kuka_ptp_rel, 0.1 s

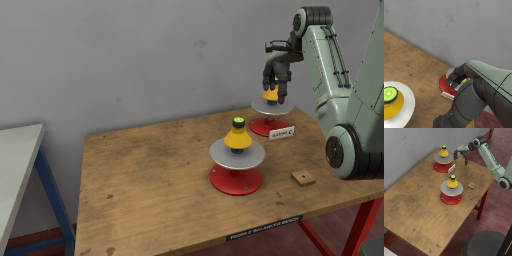R joints 9 -2 128 2 -89 -3, 522 -38 315, 0 1 -100, 100 -8 0, 85, tips 19 4 149, 31 108 150, 9 108 150, -13 48 80. Torso joints 830. Base. Camera -241 351 669, 85 -13 -51, -17 -98 -4

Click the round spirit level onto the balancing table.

GRIP(85.0)
